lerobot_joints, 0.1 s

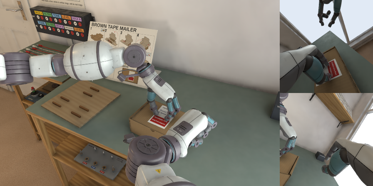R joints 4 64 -26 136 -29 -70 89, 547 -364 191, 61 -21 -77, 73 -25 64, 11, tips 22 36 153, 23 80 155, 9 54 92. L joints 67 16 -68 82 74 -63 -34, 662 -164 97, 1 0 -100, -4 100 0, 30, tips 21 -32 153, 30 -83 154, 6 -83 154. Torso joints 546. Base. Camera 56 -500 710, 66 47 -59, 54 -84 -6
{"right_j1.pos": 4.2, "right_j2.pos": 64.4, "right_j3.pos": -26.2, "right_j4.pos": 135.8, "right_j5.pos": -29.2, "right_j6.pos": -69.9, "right_j7.pos": 88.6, "right_grip.pos": 9, "right_thumb_x.pos": 21.5, "right_thumb_y.pos": 35.9, "right_thumb_z.pos": 153.2, "right_index_x.pos": 23.1, "right_index_y.pos": 80.2, "right_index_z.pos": 154.9, "right_middle_x.pos": 8.6, "right_middle_y.pos": 54.2, "right_middle_z.pos": 92.5, "left_j1.pos": 67.2, "left_j2.pos": 15.9, "left_j3.pos": -67.7, "left_j4.pos": 82.0, "left_j5.pos": 74.5, "left_j6.pos": -62.9, "left_j7.pos": -34.2, "left_grip.pos": 25, "left_thumb_x.pos": 20.9, "left_thumb_y.pos": -32.4, "left_thumb_z.pos": 153.1, "left_index_x.pos": 29.6, "left_index_y.pos": -82.6, "left_index_z.pos": 154.3, "left_middle_x.pos": 5.9, "left_middle_y.pos": -83.1, "left_middle_z.pos": 154.4, "t1.pos": 545.7, "forward.pos": 0.0, "left.pos": 0.0, "turn_left.pos": 0.0}

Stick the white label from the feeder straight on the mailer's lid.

{"right_j1.pos": 4.2, "right_j2.pos": 64.4, "right_j3.pos": -26.2, "right_j4.pos": 135.8, "right_j5.pos": -29.3, "right_j6.pos": -70.0, "right_j7.pos": 88.6, "right_grip.pos": 10, "right_thumb_x.pos": 21.5, "right_thumb_y.pos": 36.0, "right_thumb_z.pos": 153.2, "right_index_x.pos": 22.7, "right_index_y.pos": 80.1, "right_index_z.pos": 154.9, "right_middle_x.pos": 8.6, "right_middle_y.pos": 54.0, "right_middle_z.pos": 92.0, "left_j1.pos": 67.6, "left_j2.pos": 16.2, "left_j3.pos": -67.2, "left_j4.pos": 82.9, "left_j5.pos": 74.8, "left_j6.pos": -63.4, "left_j7.pos": -33.6, "left_grip.pos": 25, "left_thumb_x.pos": 21.4, "left_thumb_y.pos": -32.9, "left_thumb_z.pos": 153.2, "left_index_x.pos": 29.6, "left_index_y.pos": -82.6, "left_index_z.pos": 154.3, "left_middle_x.pos": 5.9, "left_middle_y.pos": -83.6, "left_middle_z.pos": 154.4, "t1.pos": 546.0, "forward.pos": 0.0, "left.pos": 0.1, "turn_left.pos": 0.0}
